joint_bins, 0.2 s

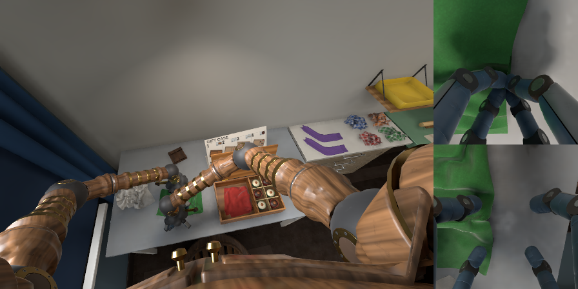R joints -2 49 -118 81 48 -62 -26, 347 161 63, 0 0 -100, -65 76 0, 90, tips 0 -55 179, 54 0 179, 0 55 179, -55 0 179. L joints 39 52 -127 80 50 -55 -73, 525 147 31, 0 0 -100, 76 65 0, 0, tips 0 9 180, 13 3 177, 0 -11 179, -11 -2 180. Torso joints 693. Base. Camera 108 -11 1126, 55 -11 -83, -19 -98 0

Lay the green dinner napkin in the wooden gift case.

127 127 129 125 129 129 126 117 128 128 128 128 128 128 128 128 128 128 128 128 128 128 128 128 128 128 128 0 128 128 128 128 128 128 128 128 128 128 128 128 128 128 128 128
